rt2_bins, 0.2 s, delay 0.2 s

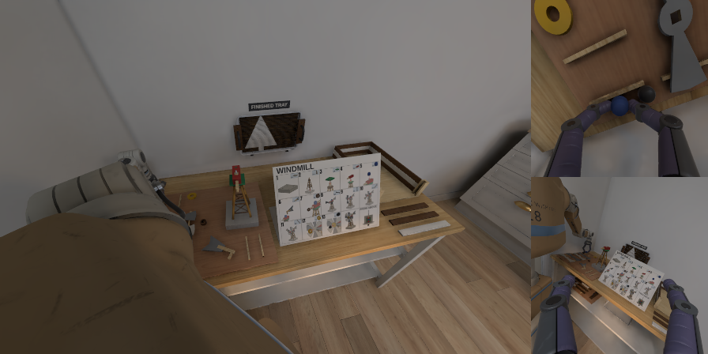R 382 -259 368, 5 100 -7, 95 -2 30, 126, tips 0 -74 146, 0 74 147. L 69 773 30, 0 0 -100, -78 -63 0, 20, tips 0 19 146, 0 -18 146. Base. Head 48 41. Camera 75 64 634, 50 56 -66, 74 -67 0

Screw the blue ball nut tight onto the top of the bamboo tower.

0 128 128 128 128 128 128 0 128 128 128 128 128 128 127 128 140 128 128 128 244 128 128 128 128 128 128 128 128 128 128 128
